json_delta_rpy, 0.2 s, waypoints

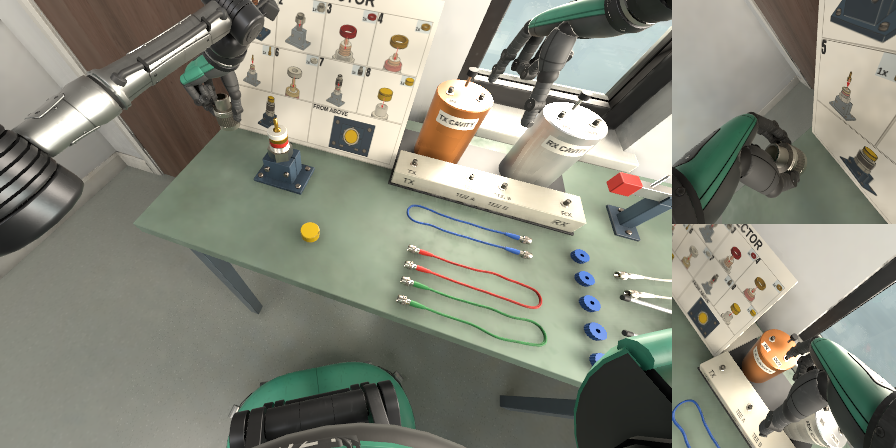R 504 -352 210, 0 4 -100, 100 -9 0, 71, tips 15 -12 123, 15 104 124, 6 43 74, -10 40 66, -22 39 59. L 702 116 85, 0 0 -100, -60 -80 0, 37, tips 15 -20 124, 23 -70 125, 6 -72 125, -10 -43 56, -22 -42 51. Base. Camera 182 -14 420, 52 -13 -84, -17 -98 4

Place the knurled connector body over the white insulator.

{"right": {"position": {"x": 24.1, "y": 81.8, "z": -19.4}, "rotation": {"roll": 18.4, "pitch": -1.3, "yaw": 0.7}, "grip": 0.48, "thumb": {"thumb_x": 0.2, "thumb_y": 18.0, "thumb_z": 1.6}, "index": {"index_x": 0.0, "index_y": -16.0, "index_z": 1.0}, "middle": {"middle_x": 0.0, "middle_y": 0.0, "middle_z": 0.1}, "ring": {"ring_x": 0.0, "ring_y": -0.1, "ring_z": -0.3}, "little": {"little_x": 0.2, "little_y": -0.1, "little_z": 0.0}}, "left": {"position": {"x": -60.1, "y": -53.6, "z": 63.6}, "rotation": {"roll": -0.2, "pitch": -0.3, "yaw": 16.3}, "grip": 0.23, "thumb": {"thumb_x": 1.9, "thumb_y": -28.8, "thumb_z": -8.1}, "index": {"index_x": -1.6, "index_y": 13.9, "index_z": -3.4}, "middle": {"middle_x": -0.8, "middle_y": 13.8, "middle_z": -4.7}, "ring": {"ring_x": -0.1, "ring_y": -0.2, "ring_z": 0.0}, "little": {"little_x": 0.7, "little_y": 0.8, "little_z": 0.4}}, "base": {"forward": 0.5, "left": 0.8, "turn_left": 0.0}}
